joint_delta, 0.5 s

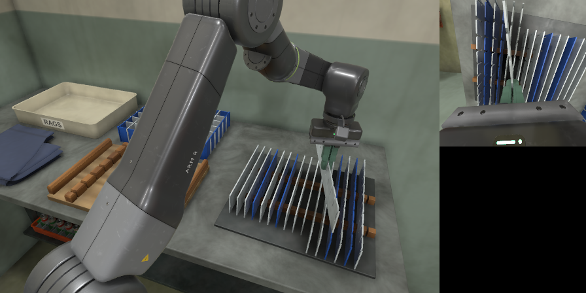R joints 22 48 65 0 67 -33, 591 -287 159, 0 0 -100, -19 98 0, 2. Torso joints 485. Base. Camera -76 -238 630, 78 29 -56, 35 -94 0

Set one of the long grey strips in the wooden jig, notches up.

R379444605504452416498 B500500500
